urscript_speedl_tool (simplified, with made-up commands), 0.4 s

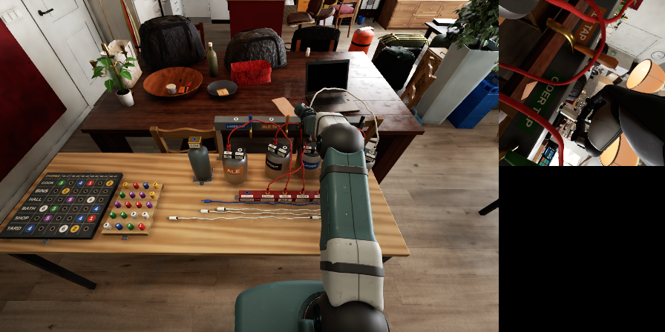R 286 619 881, 66 34 67, -71 0 70, 0, tips 18 36 105, 19 53 107, 7 44 73. Base. Camera 949, 0 76 65, 100 0 0

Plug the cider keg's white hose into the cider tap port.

speedl(in_tool([0.030, -0.002, 0.010, -0.01, 0.00, 0.00]), a=5)
rq_move(255)
set_thumb([0.003, 0.029, -0.022])
set_index([0.006, -0.025, -0.022])
set_middle([0.000, 0.000, -0.007])
set_base([0.000, 0.000, 0.000])
